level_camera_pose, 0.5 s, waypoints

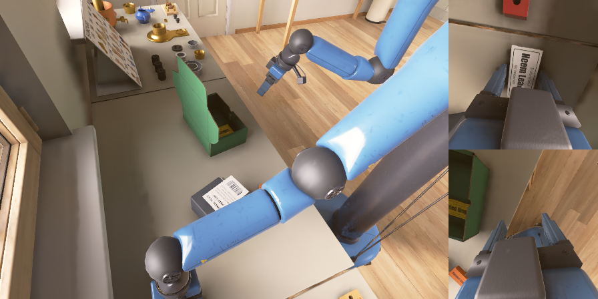R 192 581 819, -31 93 20, 54 0 84, 76. L -64 692 95, 7 98 -20, -94 0 -34, 68. Base. Camera 710, 4 76 64, 100 -5 0
R548645455469593520554500584076 L484673274507598480406500466068 B500500500

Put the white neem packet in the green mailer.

L484673274507598480406500466059
